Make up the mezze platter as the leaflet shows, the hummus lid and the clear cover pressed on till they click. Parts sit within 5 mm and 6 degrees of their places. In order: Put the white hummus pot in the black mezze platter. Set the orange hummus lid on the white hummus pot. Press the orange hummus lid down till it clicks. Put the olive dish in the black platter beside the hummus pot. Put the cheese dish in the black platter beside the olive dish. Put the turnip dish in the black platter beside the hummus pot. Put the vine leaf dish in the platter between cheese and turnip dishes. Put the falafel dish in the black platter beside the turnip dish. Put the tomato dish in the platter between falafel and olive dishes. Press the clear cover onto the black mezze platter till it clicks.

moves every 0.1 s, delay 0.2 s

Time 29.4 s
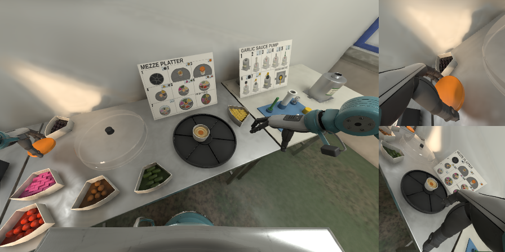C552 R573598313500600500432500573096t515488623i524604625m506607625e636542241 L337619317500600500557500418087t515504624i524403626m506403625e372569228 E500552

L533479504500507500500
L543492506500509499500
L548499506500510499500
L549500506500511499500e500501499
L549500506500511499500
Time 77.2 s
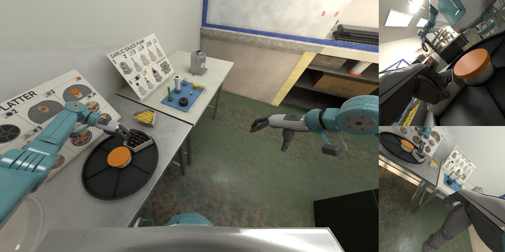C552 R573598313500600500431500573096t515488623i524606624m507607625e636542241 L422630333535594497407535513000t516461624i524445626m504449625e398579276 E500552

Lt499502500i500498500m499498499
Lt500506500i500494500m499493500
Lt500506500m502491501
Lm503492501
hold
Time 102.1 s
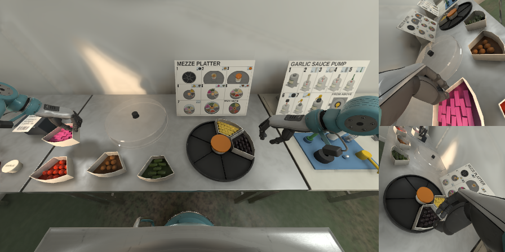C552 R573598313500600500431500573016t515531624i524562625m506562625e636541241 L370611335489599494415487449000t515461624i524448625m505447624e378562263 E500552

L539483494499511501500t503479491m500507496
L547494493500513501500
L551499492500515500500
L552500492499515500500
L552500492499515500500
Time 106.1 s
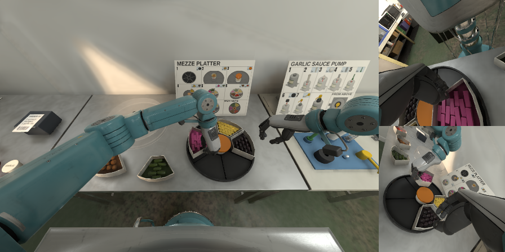C552 R573598313500600500431500573016t515531624i524562625m506562625e636541241 L517622313486597520442476578000t514461624i522448625m506447624e449571296 E500552

L499514500
L498510500
L499506500
hold
hold
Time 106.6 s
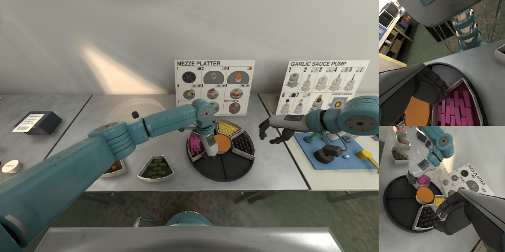C552 R573598313500600500431500573016t515531624i524562625m506562625e636541241 L517630314487597520442476578000t514461624i522448625m506447624e449574295 E500552

hold
R495501499500497500500 Lt501489497i500505498m500503499
R489502497500493499500 Lt500499500i500501500m500501500
R482503495500488499500 Lt500501500i500499500m500499500
R477503494501485499500 L499498500t500501500i499498500m500498500
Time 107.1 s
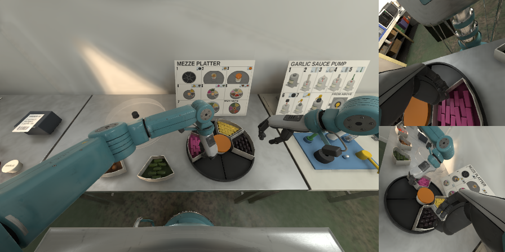C552 R571598312500600500428500569016t515531624i524562625m506562625e635542242 L517630313487597520442476578000t514462625i523448626m507447625e449574295 E500552

R473504493501482498500 L499491500t500501499i499498499m500497499
R472505493501481498500 L500481500t500502500i499497500m500497500
R472505493502481499500e492511521 L500467500t501507499i500492500m500494500
R472504492502482499500e492509521 L498458500500499500500t501505500i501492500m500494501
R472504492502481499500 L491462500499495499500
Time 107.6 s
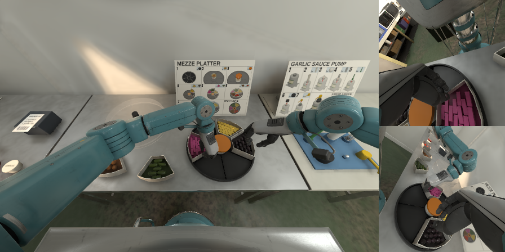C552 R557601309503600503410501543016t515531624i524562625m506562625e632549252 L517622313487597520442476578007t514465624i522443625m507442625e448571296 E500552

R472505492501481499500 L482472500498490499500
R472505493501482499500 L474483501498485499500i501499500
R472505493502482499500 L470491500498483499500
R472504492502481499500 L468495500498482498500e460503494
R472504492502481499500 L467496501498481498500
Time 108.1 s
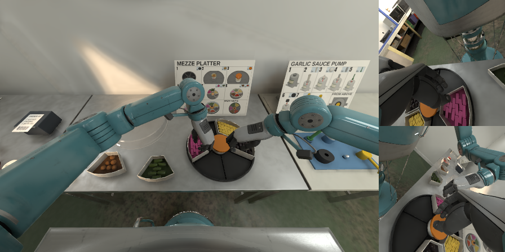C552 R542603305503600507401502510016t515531624i524562625m506562625e626555264 L506609313485598515427479565016t515469624i524438625m507438625e435569297 E500552

R472504493502481499500 L467496501498481498500
R472505493502481500500 L467496500498481498500
R472505493502482500500 L467496500498481498500
R472505492502482500500 L467496500499481498500
R473505492502481500500 L467495500499481498500
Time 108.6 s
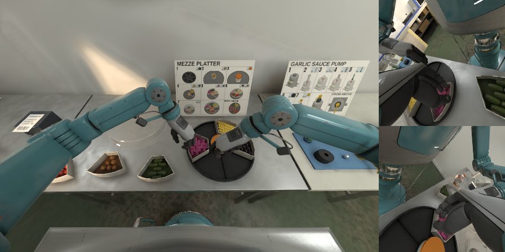C552 R527606301501599512403504476016t515531624i524562625m506562625e615562276 L489606313485599507408484536016t515469624i524437625m507438625e413571291 E500552

R473504493502481500500 L467495500499481498500
R472504493502482500500 L467496500499482498500
R472504493502482501500 L467496500500482497500
R473505493502481501500 L466495500500481497500
R473505492502481501500 L466495500500481498500
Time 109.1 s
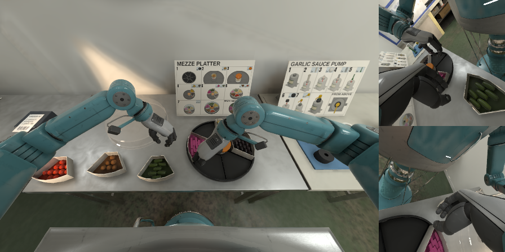C552 R512608297496599515417505445016t515531624i524562625m506562625e601567287 L471604313489599501401489503016t515469624i524437625m507438625e395570279 E500552

R473504493502482501500 L467496500500482498500
R473504493502482501500 L467496500500482498500
R473505493502481501500e468500513 L466495500500481497500
R472505493502481501500 L466495500501481497500
R472504493502481502500 L467496499501481498500
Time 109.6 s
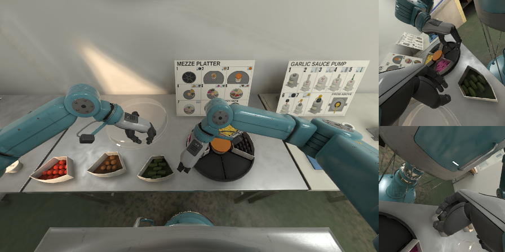C552 R498611293488598516441506420016t515531624i524562625m506562625e584569295 L453602312493600498405493469016t515469624i524437625m507438625e379565263 E500552

R473504493502481502500 L467496499501481498500
R473505493501482502500 L467495500501482498500
R473505493501482502500 L468495500501483498500
R473505493501482502500 L472496500501484498500
R473504494502481502500 L477497499501486499500
